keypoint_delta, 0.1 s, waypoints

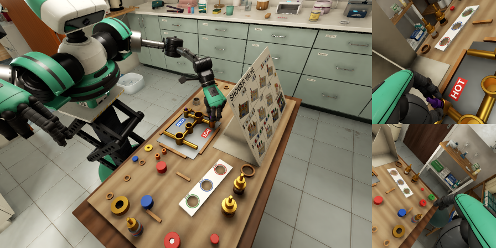R -319 244 258, 0 100 0, 94 0 -34, 96, tips 15 -12 123, 23 106 124, 6 106 125, -10 40 66, -21 39 60. L 69 530 588, 0 100 0, -43 0 90, 14, tips 15 -32 125, 24 -61 126, 6 -61 125, -10 -43 56, -22 -42 51. Base. Camera 604, -6 69 72, 100 8 0

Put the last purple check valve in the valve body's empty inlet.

R500500500500500500500500500t500500500i499500500m499500500r500500500l500500500 L500482500495501512505500489t500506499i499494500m500492501r500502506l501502505 B500500501
